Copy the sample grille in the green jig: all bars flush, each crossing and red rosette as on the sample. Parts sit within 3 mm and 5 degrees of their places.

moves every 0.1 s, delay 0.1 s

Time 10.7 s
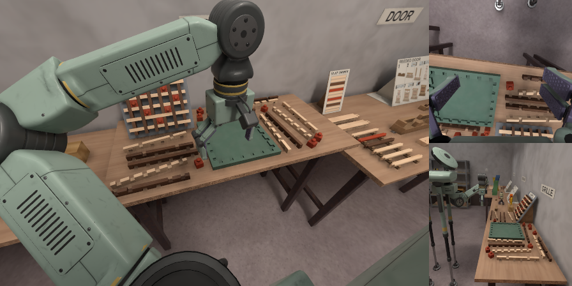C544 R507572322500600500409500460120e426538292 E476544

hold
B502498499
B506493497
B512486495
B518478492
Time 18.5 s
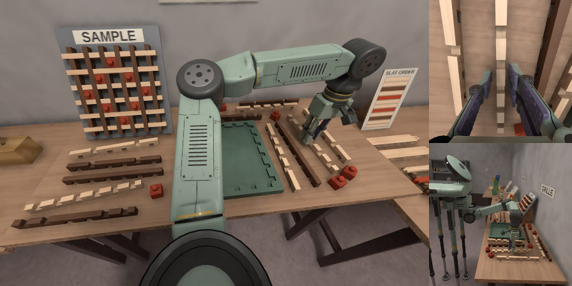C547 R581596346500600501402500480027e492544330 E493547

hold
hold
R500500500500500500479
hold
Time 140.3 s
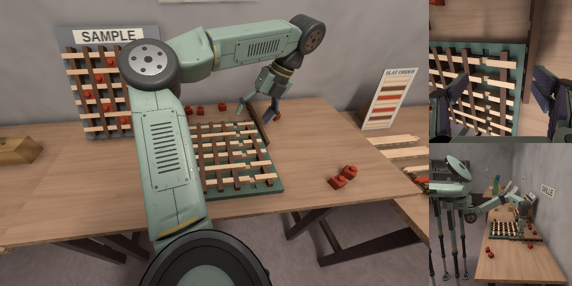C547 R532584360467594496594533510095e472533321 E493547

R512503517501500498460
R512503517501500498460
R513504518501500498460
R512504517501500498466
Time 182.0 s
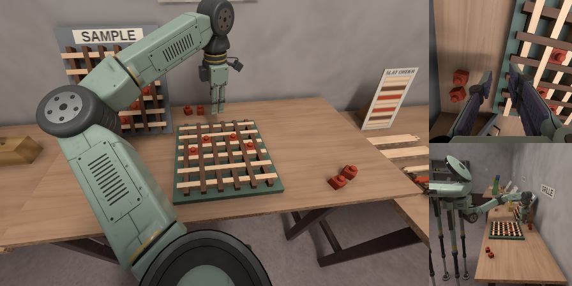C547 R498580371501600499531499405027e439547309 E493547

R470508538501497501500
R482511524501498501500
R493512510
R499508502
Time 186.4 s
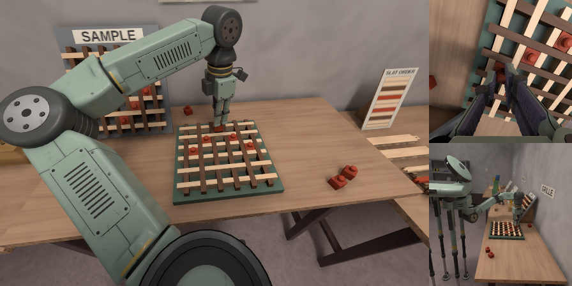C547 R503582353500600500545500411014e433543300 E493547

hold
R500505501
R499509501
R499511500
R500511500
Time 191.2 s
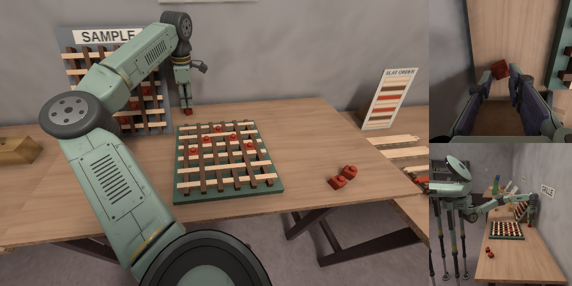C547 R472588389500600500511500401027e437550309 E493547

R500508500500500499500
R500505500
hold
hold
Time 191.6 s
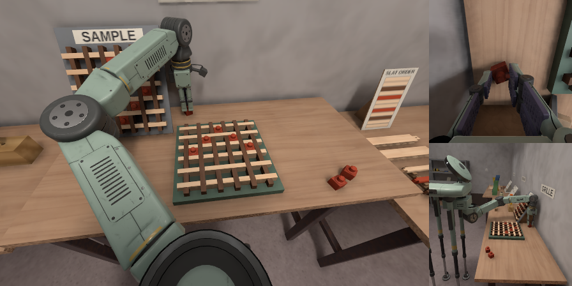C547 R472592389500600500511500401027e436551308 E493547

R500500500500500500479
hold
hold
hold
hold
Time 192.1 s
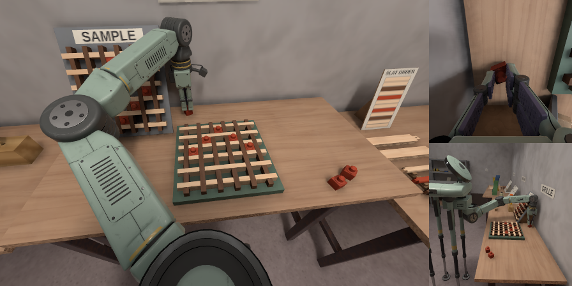C547 R472592389500600500511500401015e436551308 E493547

hold
hold
hold
hold
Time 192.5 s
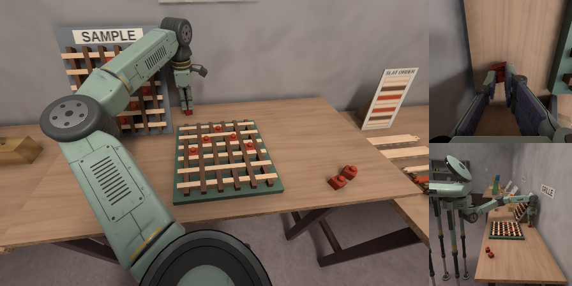C547 R472592389500600500511500401013e436551308 E493547

hold
R500488500
R500475498
R503461491500501500500
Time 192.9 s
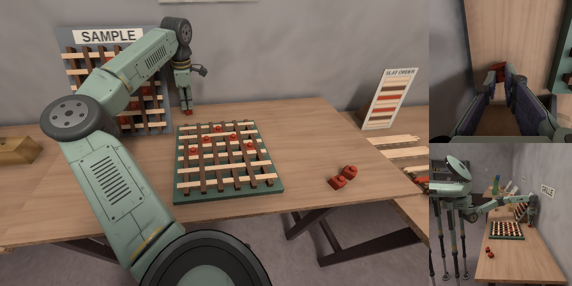C547 R472590389500600500511500401013e437551308 E493547

R507457480500503501500
R513470461500507500500
R519489444499510500500
R521499436499511500500
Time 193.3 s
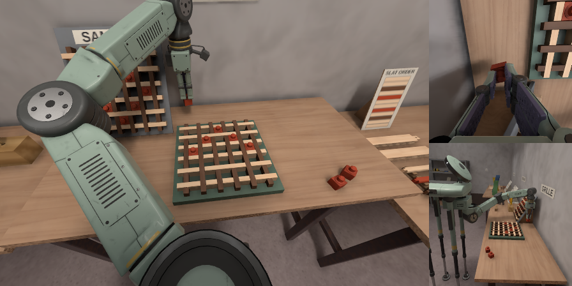C547 R475575380500600501506501400013e435543303 E493547

R522501434499511500500
R522501434498511499500
R523501434498511499500
R523501433498511499500
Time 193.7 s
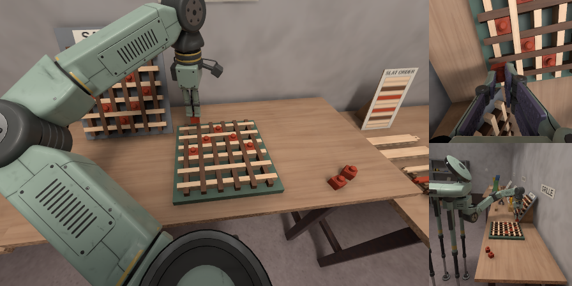C547 R484575352499600502490502401013e425542290 E493547

R522502435498511499500
R519508445498509500500
R515515457498507500500
R509517475498504499500
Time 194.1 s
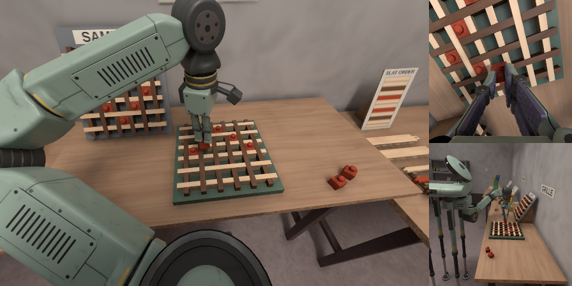C547 R493576326500600502475501403013e420543281 E493547

R503515491499502499500
R500509498
R500503500
hold
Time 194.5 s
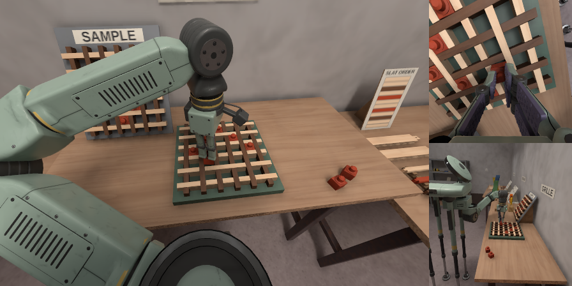C547 R495582319500600500471500404013e418546279 E493547

hold
R500500500500498500500
R500501500500496500500
R500501500500495500500
R500501500500495500500
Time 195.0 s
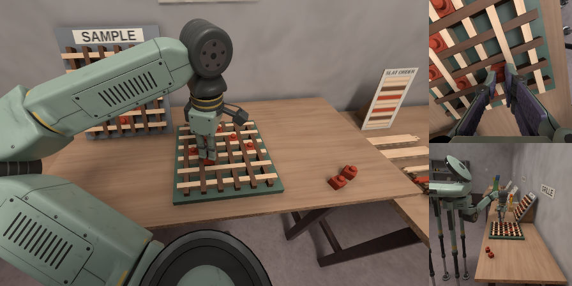C547 R495582319500600500474500403013e418546279 E493547

R500501500500495500500
R500501500500495500500
R500501500500496500500
R500501500500496500500
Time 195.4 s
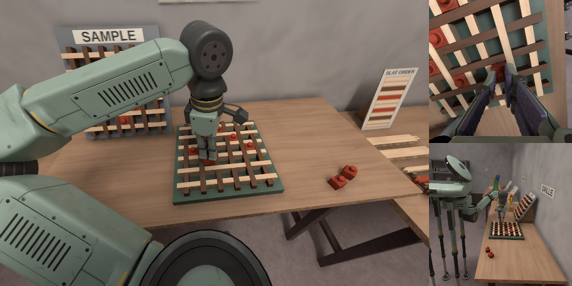C547 R496582319500600500481500402013e418545278 E493547

R500503500
R500506500
R500509500
R500510500
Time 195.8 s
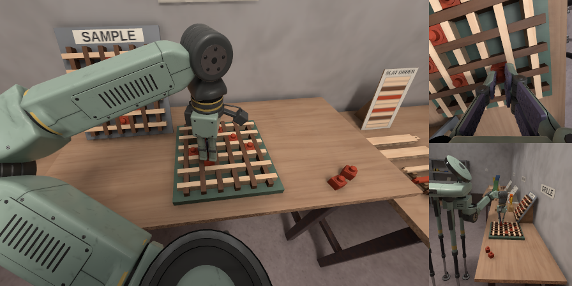C547 R496584319500600500485500401013e418545278 E493547

R500509500
R500507500
R500505500
R500504500
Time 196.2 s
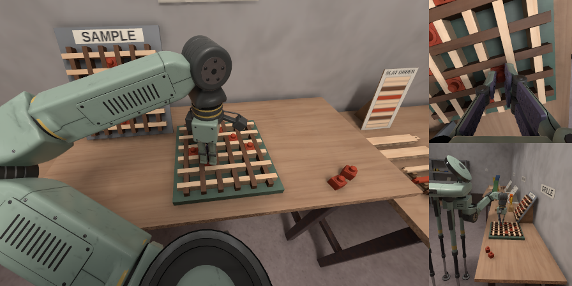C547 R496588319500600500485500401013e418547278 E493547

R500503500
R500502500
hold
R500501500
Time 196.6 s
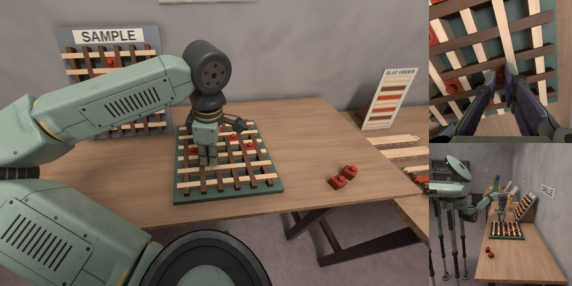C547 R496589319500600500485500401013e417547278 E493547

hold
hold
R500501500500500500514
hold
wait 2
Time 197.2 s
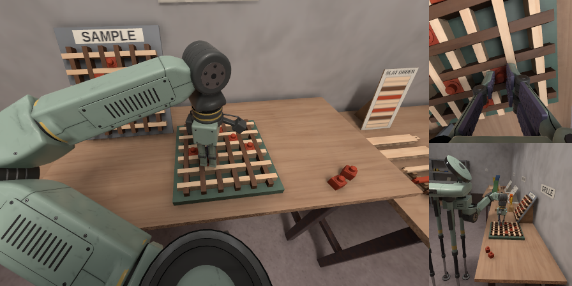C547 R495589319500600500485500401019e417547278 E493547

hold
hold
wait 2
R501490500
R506480499500499500500
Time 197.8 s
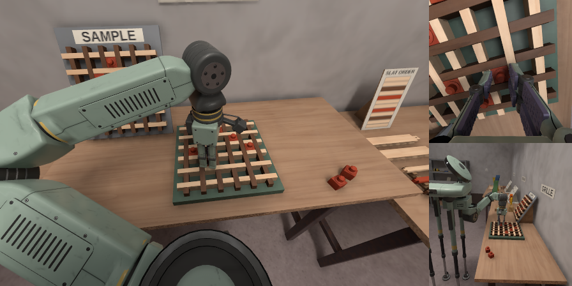C547 R495589319500600500485500401027e417547278 E493547

R523479496500496500500
R541485494500493500500
R555491492500491500500e533476538
R561497491500489500500e539489552
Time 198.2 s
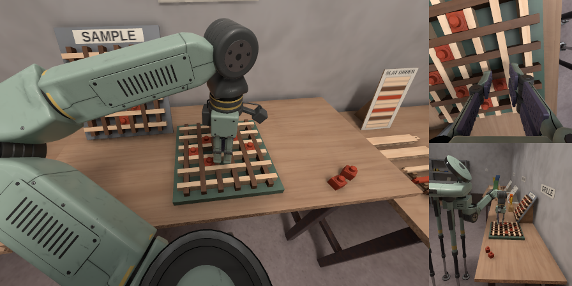C547 R505581318500600500490500400027e423539283 E493547

R565500490500489499500e547500561
R564500490500489499500e553504559
R565500490500489499500e560505555
R565501490500489499500e564506548
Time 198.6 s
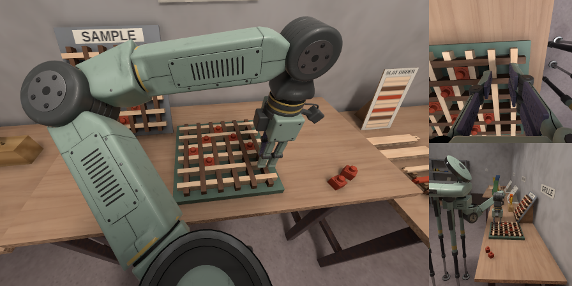C547 R535580313500600500508500400027e443536306 E493547

R565500490500489499500e567502538
R563500491500489499500e567504530
R565500490500489499500e568500521
R562502491500489499500e566504516
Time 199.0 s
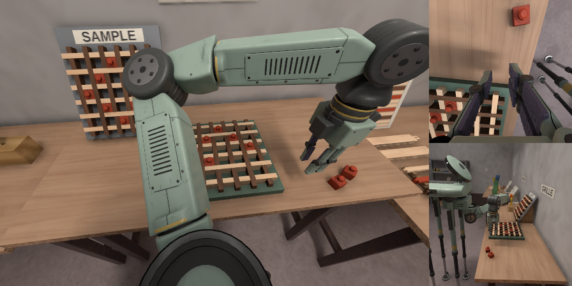C547 R563580308500600500524500403027e472537323 E493547

R553504492501491499500e556506510
R542509494501493499500
R524511497
R509511500500498499500
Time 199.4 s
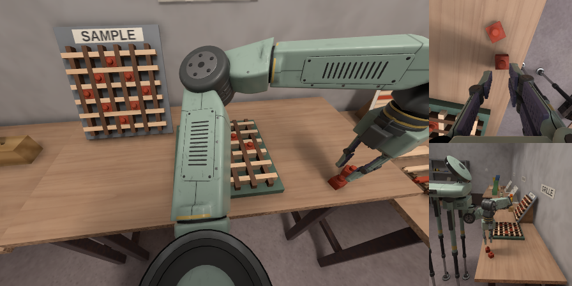C547 R582582305499600500535500406027e496537327 E493547

R502508501
hold
hold
R499500501
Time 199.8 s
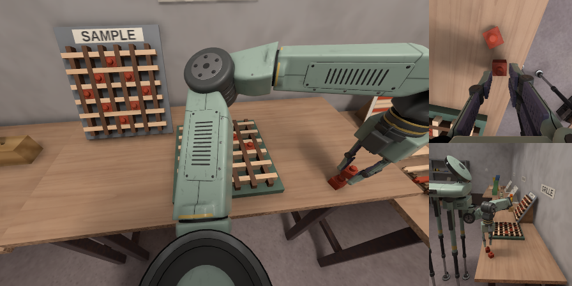C547 R585585305500600500537500407027e498538328 E493547

hold
hold
R500504501
R500508501
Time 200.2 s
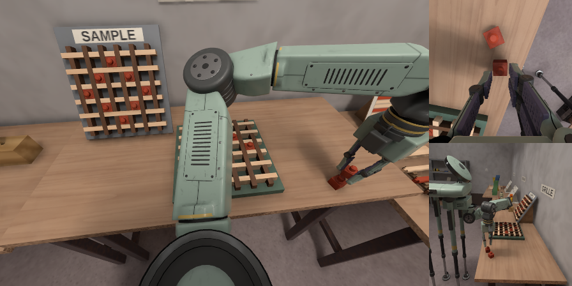C547 R584585305500600500537500407027e498538328 E493547

R500507501
hold
hold
R500505500
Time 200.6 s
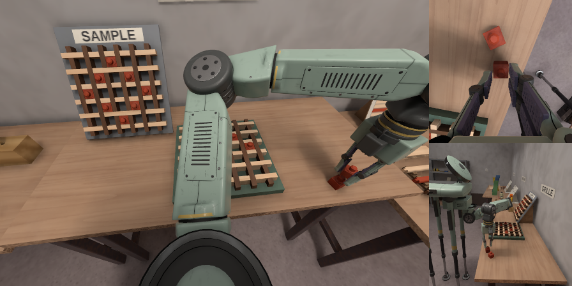C547 R584587305500600500537500407027e498539328 E493547

R500510500
R500510500
R499508500
hold
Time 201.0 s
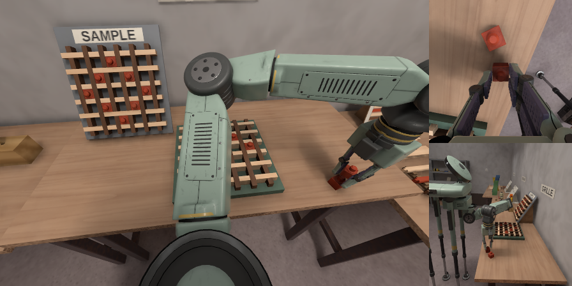C547 R584591305500600500537500407027e498541329 E493547

R500501500
hold
R500500500500500500479
hold
hold
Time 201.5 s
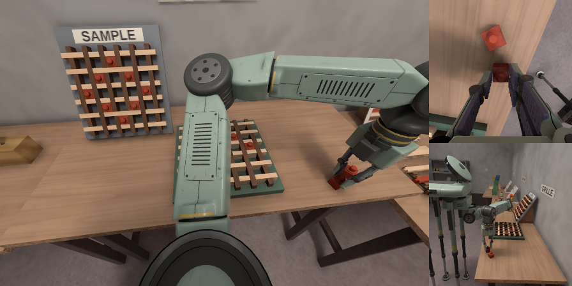C547 R584591305500600500537500407026e498541329 E493547

hold
hold
hold
hold
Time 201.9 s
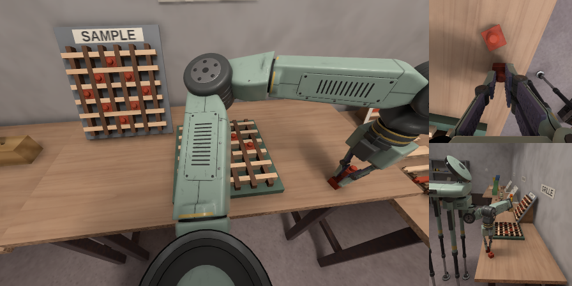C547 R584591305500600500537500407014e498541329 E493547

hold
hold
hold
R500489500
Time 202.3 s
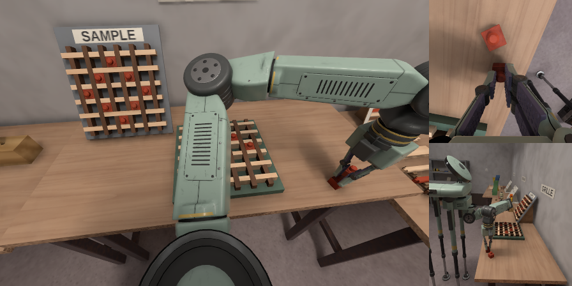C547 R584591305500600500537500407014e498541329 E493547

R499477500
R494462501500501500500
R484457503500502500500
R464470509500504500500
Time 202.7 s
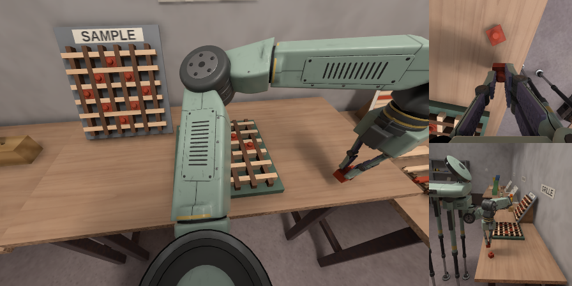C547 R582580305501600500536500407014e497537327 E493547

R445487514500506501500e449510500
R436499516500507501500e442520500
R434501516500508501500
R434501515500508501500e437512483
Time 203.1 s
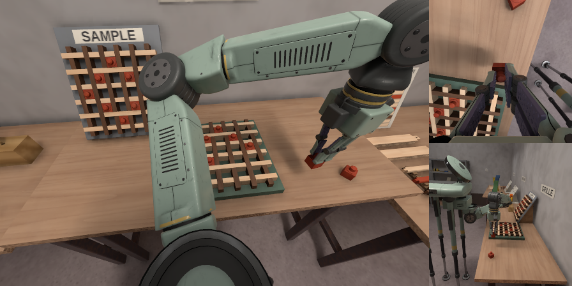C547 R563574310501600500529500404014e477540326 E493547

R434501516500507502500e432500469
R434500516499507502500e437501464
R436502515499507501500e442503460
R446509513500506501500e451505462
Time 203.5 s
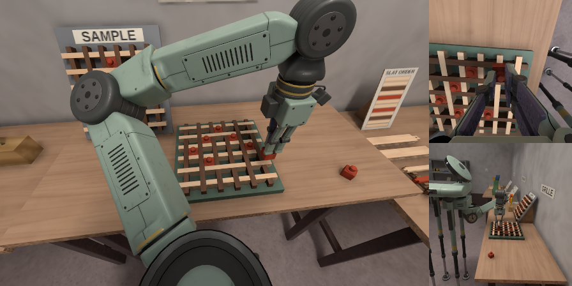C547 R531574318501600500517500401014e450543316 E493547

R461515509500505501500e465502468
R478517505e479502480
R492514502
R498508501
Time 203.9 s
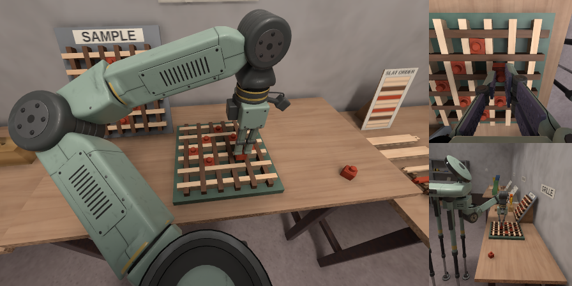C547 R518580321500600500511500401014e434545303 E493547

R499503500
hold
hold
R501504500500499500500
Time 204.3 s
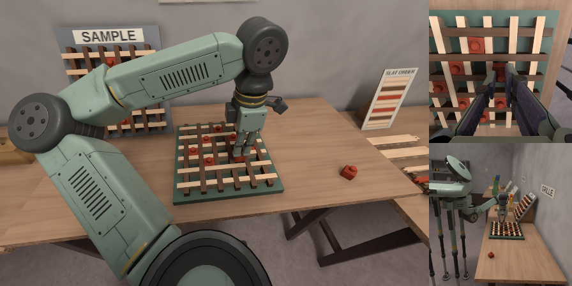C547 R517582321500600500511500401014e433546302 E493547

R501509501
R500511501500499500500
R500511500
R500509500
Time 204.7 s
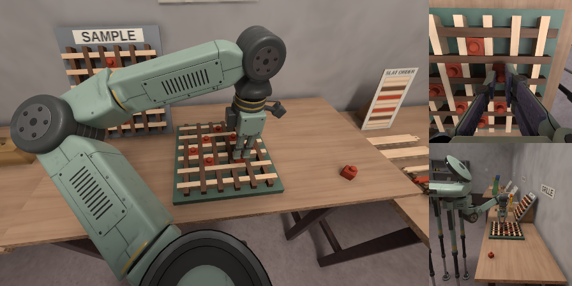C547 R517585322500600500512500401014e433547303 E493547

R500507500
R500505500
R500504500
R500503500
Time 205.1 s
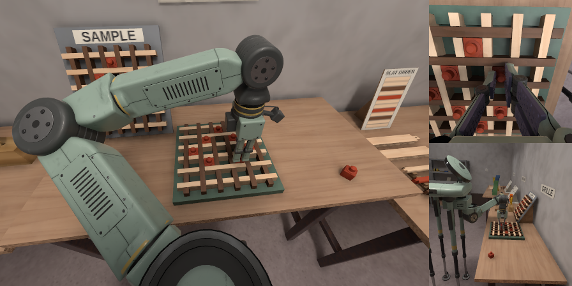C547 R517588322500600500512500401014e432549303 E493547

R500502500
R500501500
hold
hold
R500501500500500500513
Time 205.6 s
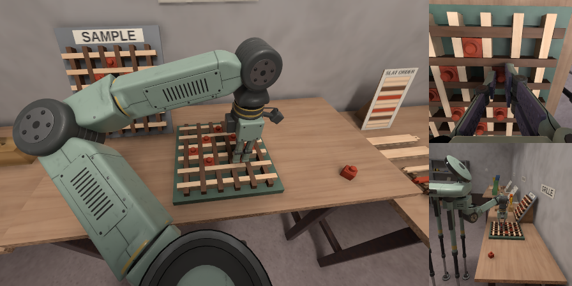C547 R517589322500600500512500401014e432549303 E493547

hold
hold
hold
hold
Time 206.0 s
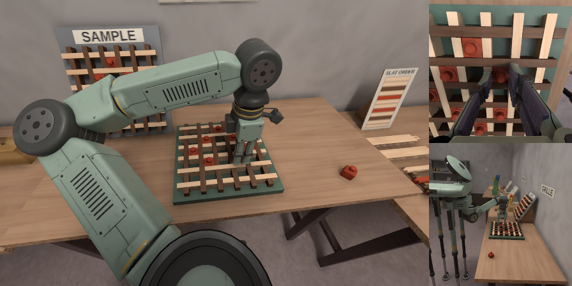C547 R517589322500600500512500401027e432549303 E493547

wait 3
R502489500
R507479499500501500500
R525479497500505500500
R544486495500509500500
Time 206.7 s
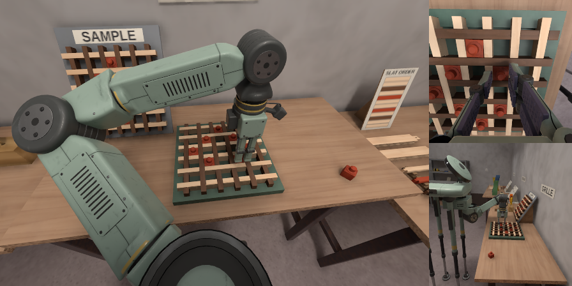C547 R519584321500600500512500401027e433547303 E493547

R559493494500511500500
R565497493500512500500
R568500493500513500500
R568500493500514499500
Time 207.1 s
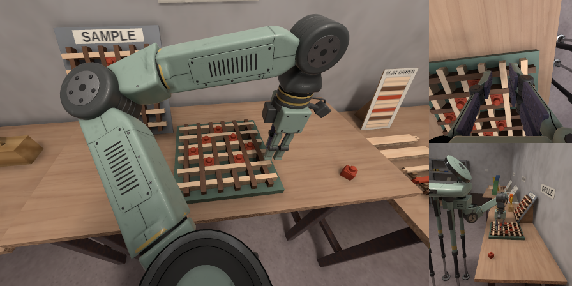C547 R541580319500600500497500400027e453538315 E493547

R566500493501513499500e567505527
R568500493501513499500e571512525
R567502493500513499500
R566501493500513499500
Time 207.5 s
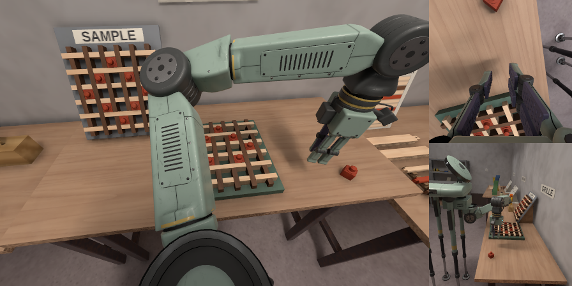C547 R570580316499600500478500403027e483538326 E493547

R557504494500511499500
R546508496500509499500
R527512498501505499500
R511512500501502499500
